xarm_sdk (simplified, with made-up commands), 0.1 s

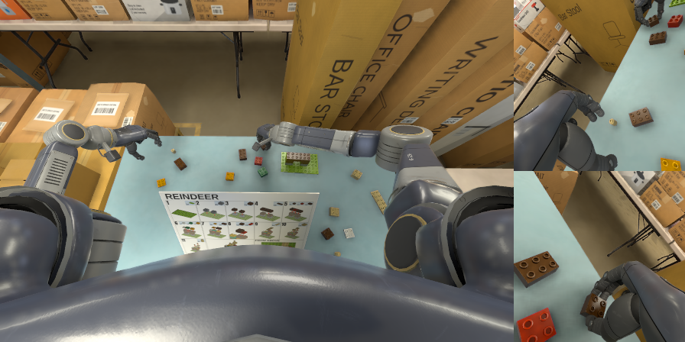R 540 -31 800, 0 0 -100, 88 48 0, 26, tips 15 24 124, 24 64 126, 6 65 125, -10 40 63, -21 39 57. L 443 400 913, 0 0 -100, -82 57 0, 60, tips 15 -9 124, 24 -84 126, 6 -84 125, -10 -40 66, -22 -39 59. Base. Head 0 66. Camera 93 1 1509, 40 0 -91, 0 -100 0
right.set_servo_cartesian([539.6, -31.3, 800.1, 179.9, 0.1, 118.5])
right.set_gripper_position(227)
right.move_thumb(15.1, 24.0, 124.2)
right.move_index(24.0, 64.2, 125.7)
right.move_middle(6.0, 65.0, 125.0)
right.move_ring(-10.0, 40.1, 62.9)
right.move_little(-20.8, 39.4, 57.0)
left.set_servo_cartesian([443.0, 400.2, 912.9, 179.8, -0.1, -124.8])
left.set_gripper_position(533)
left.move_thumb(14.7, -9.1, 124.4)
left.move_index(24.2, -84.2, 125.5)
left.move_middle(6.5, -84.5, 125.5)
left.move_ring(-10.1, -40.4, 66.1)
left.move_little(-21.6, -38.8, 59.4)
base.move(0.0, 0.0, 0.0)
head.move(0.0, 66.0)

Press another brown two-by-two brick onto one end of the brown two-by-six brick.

right.set_servo_cartesian([539.7, -31.5, 810.4, 179.9, 0.1, 118.5])
right.set_gripper_position(94)
right.move_thumb(19.1, 57.4, 112.2)
right.move_index(21.5, 46.3, 119.7)
right.move_middle(5.4, 50.0, 118.9)
right.move_ring(-10.0, 40.2, 61.4)
right.move_little(-19.9, 39.4, 54.8)
left.set_servo_cartesian([443.0, 400.3, 912.9, 179.8, 0.0, -124.8])
left.move_thumb(14.7, -9.4, 124.4)
left.move_index(24.2, -83.7, 125.5)
left.move_middle(6.4, -84.3, 125.4)
left.move_ring(-10.1, -40.5, 65.5)
left.move_little(-21.4, -38.8, 59.5)
